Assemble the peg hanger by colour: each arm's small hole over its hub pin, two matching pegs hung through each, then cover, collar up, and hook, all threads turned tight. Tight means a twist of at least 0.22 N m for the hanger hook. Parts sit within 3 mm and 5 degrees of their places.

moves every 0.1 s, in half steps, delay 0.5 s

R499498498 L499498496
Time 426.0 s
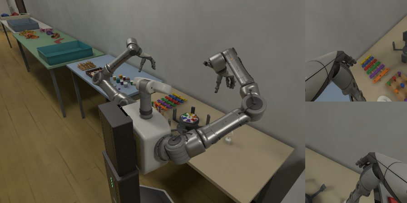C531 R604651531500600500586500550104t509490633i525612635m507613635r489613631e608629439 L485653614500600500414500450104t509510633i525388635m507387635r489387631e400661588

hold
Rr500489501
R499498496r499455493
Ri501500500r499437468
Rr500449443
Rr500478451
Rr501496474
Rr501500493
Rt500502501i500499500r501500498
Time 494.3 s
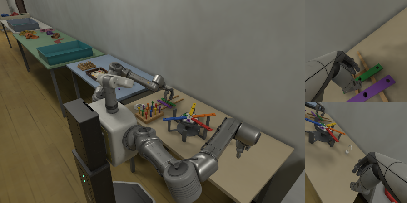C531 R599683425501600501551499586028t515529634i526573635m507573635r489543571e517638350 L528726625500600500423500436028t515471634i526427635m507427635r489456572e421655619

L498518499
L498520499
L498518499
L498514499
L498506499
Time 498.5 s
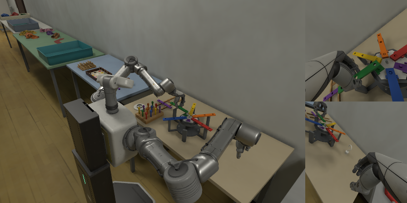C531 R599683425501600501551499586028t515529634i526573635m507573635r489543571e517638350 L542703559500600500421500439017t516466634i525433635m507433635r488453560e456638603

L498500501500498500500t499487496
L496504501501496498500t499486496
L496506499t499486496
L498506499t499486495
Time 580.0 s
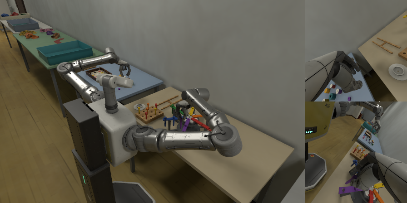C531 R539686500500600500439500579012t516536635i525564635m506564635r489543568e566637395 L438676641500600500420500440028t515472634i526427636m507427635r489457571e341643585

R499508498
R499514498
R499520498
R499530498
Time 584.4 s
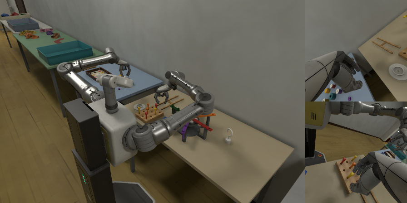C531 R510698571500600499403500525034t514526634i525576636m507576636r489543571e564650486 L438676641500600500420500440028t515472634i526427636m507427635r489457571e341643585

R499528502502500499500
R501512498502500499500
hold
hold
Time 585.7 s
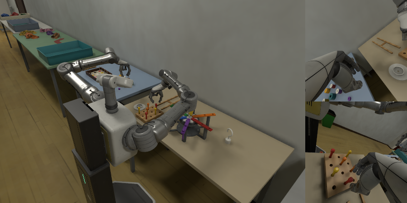C531 R502710590500600500400500510034t515526634i525575636m507576636r489543571e548659507 L438676641500600500420500440028t515472634i526427636m507427635r489457571e341643585

Rt500504498i500497499m499497499
Rt501507498r500500497
Rt501504499i499499500m499498500
Rt500502500
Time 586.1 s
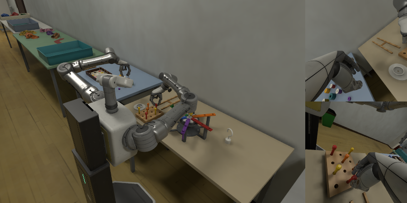C531 R502716590500600500400500510014t516536635i525566636m507566636r489543571e549662507 L438676641500600500420500440028t515472634i526427636m507427635r489457571e341643585

Ri499499500
Rt500501501
Ri500498500m500497499
Rt501503500
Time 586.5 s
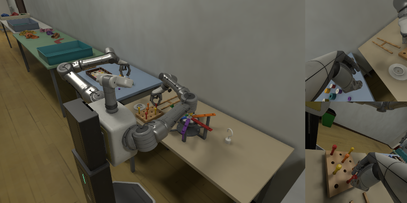C531 R502716590500600500400500510010t516537634i526564635m506564635r489543569e549662507 L438676641500600500420500440028t515472634i526427636m507427635r489457571e341643585

hold
hold
hold
hold
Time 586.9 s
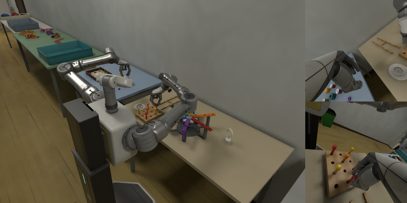C531 R501716590500600500400500510011t516536635i525564636m506563636r489543568e549662507 L438676641500600500420500440028t515472634i526427636m507427635r489457571e341643585

R499488496
R499474496
R501454498
R501434498
R501412496e487450503
R505400491
R518406480500506500500
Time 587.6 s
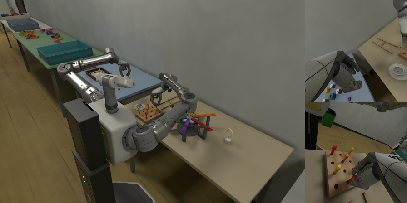C531 R501715590500600500400500510011t516536636i525564636m506563636r489543568e549662507 L438676641500600500420500440028t515472634i526427636m507427635r489457571e341643585

R532424467500512500500
R551448449500518500500e544468443
R565472437499522502500e559480425
R573488428499524502500e564492414
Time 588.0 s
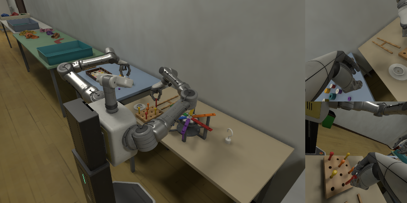C531 R502701590500600500400500510011t516536636i525564636m506563636r489543568e548654506 L438676641500600500420500440028t515472634i526427636m507427635r489457571e341643585

R575496427500526500500e559496410
R578498426500526500500e552494404
R575498427498526499500
R575498427498526499500
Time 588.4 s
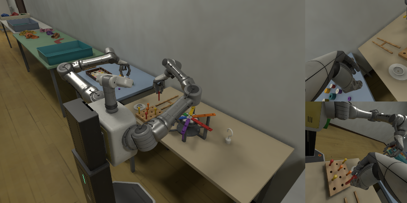C531 R508685583501600500402500518011t516536636i525564636m506563636r489543568e553645498 L438676641500600500420500440028t515472634i526427636m507427635r489457571e341643585

R575498427499526502500
R576498425499526502500e525498405
R576500425498526499500e518496408
R576498425498526499500e513498412
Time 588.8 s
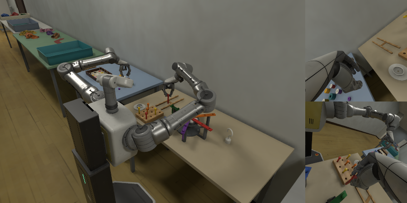C531 R525683568500600501407500537011t516536636i525564636m506563636r489543568e567643477 L438676641500600500420500440028t515472634i526427636m507427635r489457571e341643585

R575498427500526500500e507498411
R575500427500526500500e502498414
R575498427498526499500
R575498429498526499500
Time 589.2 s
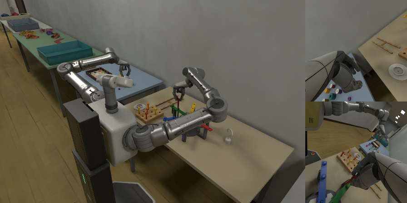C531 R542683552500600501416499555011t516536636i525564636m506563636r489543568e575642455 L438676641500600500420500440028t515472634i526427636m507427635r489457571e341643585

R570498432500524500500
R559500443500520500500
R545502456498516499500e491496463
R526508474
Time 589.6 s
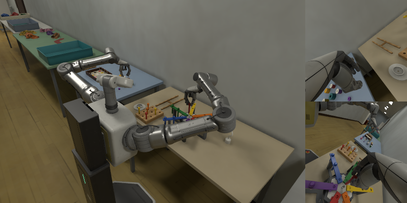C531 R559683537500600501429499571011t516536636i525564636m506563636r489543568e577642434 L438676641500600500420500440028t515472634i526427636m507427635r489457571e341643585

R509512488501504498500
R503510495
hold
hold
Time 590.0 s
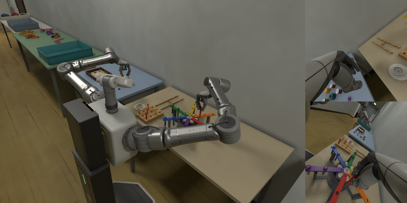C531 R574683523499600501443499582011t516536636i525564636m506563636r489543568e576643418 L438676641500600500420500440028t515472634i526427636m507427635r489457571e341643585

hold
hold
R493504488499500502500
R489510478
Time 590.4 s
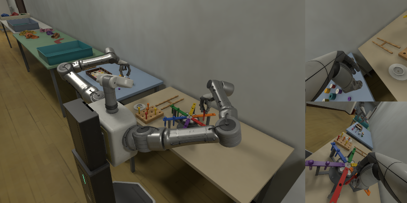C531 R578686519500600500447500585011t516536636i525564636m506563636r489543568e575643415 L438676641500600500420500440028t515472634i526427636m507427635r489457571e341643585

R491512481501500502500
R495512488501500504500
R498510493
R501506498
R501504498
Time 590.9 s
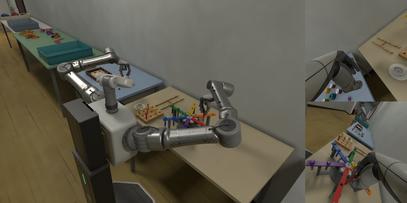C531 R577687518499600500447500585011t516536636i525564636m506563636r489543568e575643414 L438676641500600500420500440028t515472634i526427636m507427635r489457571e341643585

R499508498
R499514498
R499520498
R499530498
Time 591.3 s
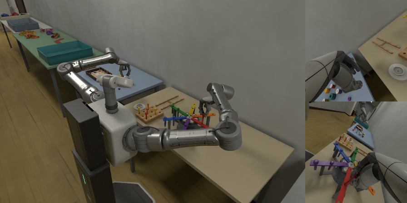C531 R577689516497600500447498585011t516536636i525564636m506563636r489543568e574644411 L438676641500600500420500440028t515472634i526427636m507427635r489457571e341643585

R499540498
R499544498
R499542496e504512501
R499532498e502508501
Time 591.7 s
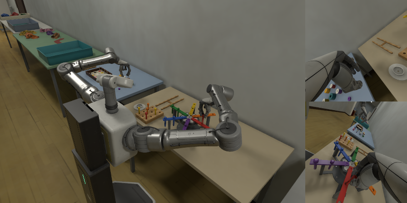C531 R577692516497600500447498585011t516536636i525564636m506563636r489543568e575645411 L438676641500600500420500440028t515472634i526427636m507427635r489457571e341643585

R499522498e502508501
R499514498
R501506498
hold
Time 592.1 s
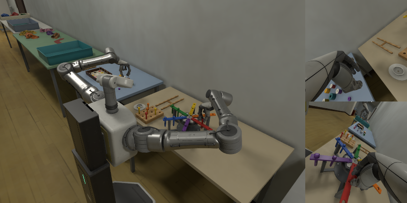C531 R576701516497600500447499585011t516536636i525564636m506563636r489543568e576649411 L438676641500600500420500440028t515472634i526427636m507427635r489457571e341643585

hold
R499498498
hold
Rt500501500m500499500
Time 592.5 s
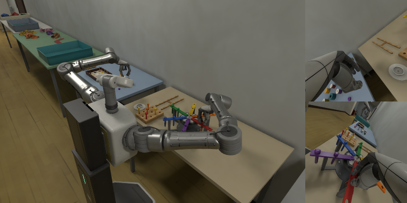C531 R576706516497600500447499585011t516536636i525564636m506563636r489543568e576650411 L438676641500600500420500440028t515472634i526427636m507427635r489457571e341643585

R499500498i500499500
R499502498t500500499i500501500m500501500
Rt500499500
R499500498t500499500i500502500m500501500
R499490498t500499500m500501500
R498478499t499496500i500503500m500503500
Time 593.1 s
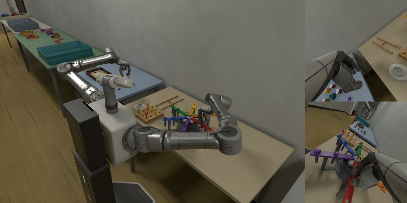C531 R576706516497600500447498585011t516536636i525564636m506563636r489543568e576650411 L438676641500600500420500440028t515472634i526427636m507427635r489457571e341643585

R496466501502498501500t499494499i500505499m500506499r500500501
R486462505500496500500t499494499i500507499m500508499r500500502
R468474512500490500500t499493499i500509499m500510499r500500502
R446490523500484500500i500506500m501506500r500500502
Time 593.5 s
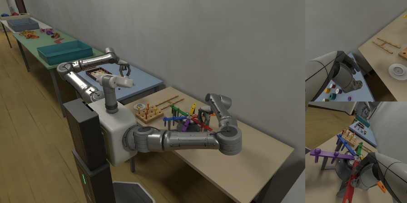C531 R576706516497600500447499585013t516535636i525565636m506564636r489543568e576650411 L438676641500600500420500440028t515472634i526427636m507427635r489457571e341643585

R427498532500480500500t500498500e508494541
R411498540500476500500e508492554
R404498543501474498500e510498563
R404498543501474498500e509500569
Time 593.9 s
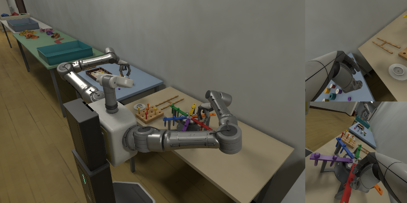C531 R575700516497600500446498584024t515530635i525570636m506570635r489543569e576648411 L438676641500600500420500440028t515472634i526427636m507427635r489457571e341643585

R406498543502474501500e507502576
R406498543502474501500e504502580
R404498543502474501500e500502585
R404498541502472501500e495502588
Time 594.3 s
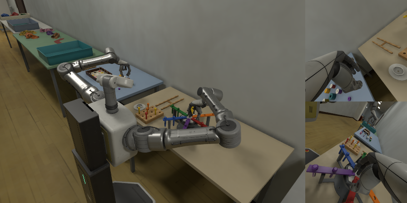C531 R560699524498600500434499575034t514526634i525576636m507576635r489543571e577647420 L438676641500600500420500440028t515472634i526427636m507427635r489457571e341643585

R404500541500472500500e490502591
R406500541500474500500e485504593
R406498543502474501500e478502598
R406498543502474501500e472500596
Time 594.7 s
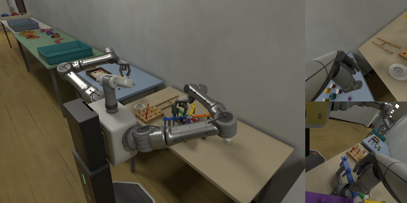C531 R539699534499600499420499560034t514526635i525576636m507576635r489543571e578647436 L438676641500600500420500440028t515472634i526427636m507427635r489457571e341643585

R404498541502474501500
R406500541502474501500
R411506538502476501500
R420514535502478501500e458514580
